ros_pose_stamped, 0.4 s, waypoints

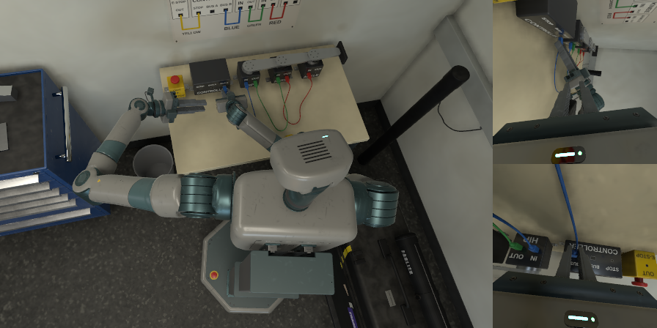R 694 189 44, 77 20 -60, -25 97 0, 15. L 551 281 157, 31 -89 -32, 31 -22 93, 24. Base. Camera -160 186 1395, 35 -7 -93, 2 -100 8
right_pose: {position: {x: 0.6942, y: 0.1889, z: 0.0437}, orientation: {x: -0.115, y: 0.887, z: 0.056, w: 0.443}}
right_gripper: {position: 0.0150}
left_pose: {position: {x: 0.5506, y: 0.2809, z: 0.1567}, orientation: {x: 0.780, y: 0.223, z: 0.035, w: 0.583}}
left_gripper: {position: 0.0238}
base: {forward: 0.0000, left: 0.0000, turn_left: 0.000}

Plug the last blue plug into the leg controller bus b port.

right_pose: {position: {x: 0.7101, y: 0.1925, z: 0.0436}, orientation: {x: -0.115, y: 0.886, z: 0.056, w: 0.445}}
right_gripper: {position: 0.0000}
left_pose: {position: {x: 0.5518, y: 0.2807, z: 0.1561}, orientation: {x: 0.780, y: 0.223, z: 0.035, w: 0.583}}
base: {forward: 0.0003, left: 0.0000, turn_left: 0.000}
